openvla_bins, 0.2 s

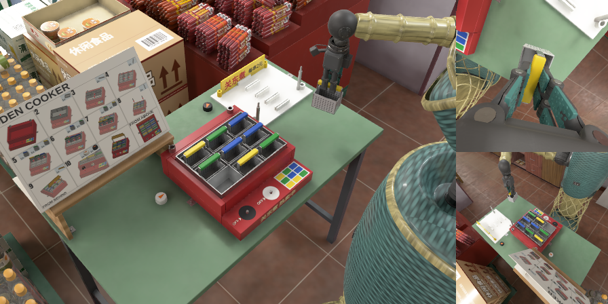R 344 -228 1546, 1 66 75, 51 -65 57, 16. Base. Camera 1233, 0 -66 -75

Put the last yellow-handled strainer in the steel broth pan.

94 146 102 128 104 102 0 128 128 128
